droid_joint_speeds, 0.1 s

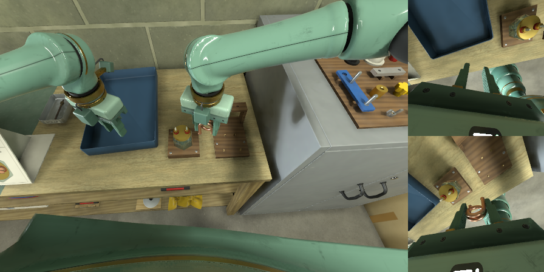R joints 104 7 -109 98 121 -85 127, 397 23 172, 0 0 -100, -24 -97 0, 40. L joints 68 62 -68 128 118 -117 84, 368 264 181, 0 0 -100, -31 -95 0, 30. Torso joints 374. Base. Camera 122 6 576, 52 5 -85, 9 -100 0

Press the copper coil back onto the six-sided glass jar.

[-0.15, -0.64, 0.09, -1.02, 0.23, -0.17, -0.31, 0.73, -0.06, 0.32, 0.09, 0.10, 0.03, 0.11, -0.26, 0.73, 0.000, 0.000, 0.000, 0.00]
